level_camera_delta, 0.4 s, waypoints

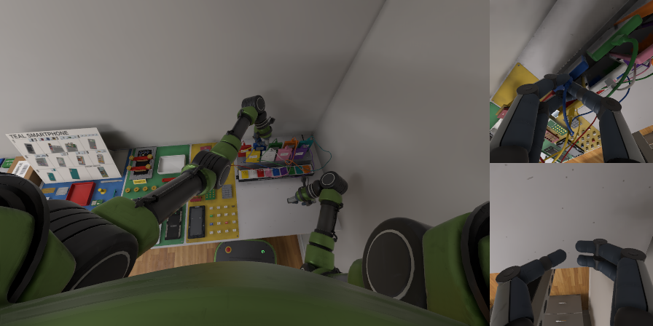R 259 850 239, 0 100 0, 100 0 10, 13, tips 0 -15 129, 12 14 131, -12 15 131. L 79 770 531, -2 99 10, 71 9 -70, 0, tips 0 1 141, 12 -11 146, -12 5 141. Base. Head 3 62. Camera 952, 0 88 47, 100 0 0

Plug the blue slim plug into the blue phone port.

R500500500500500500501t500500500i500500500m500500500 L500495501499500500500t500471479i500530483m500517488 B500500500 E500500
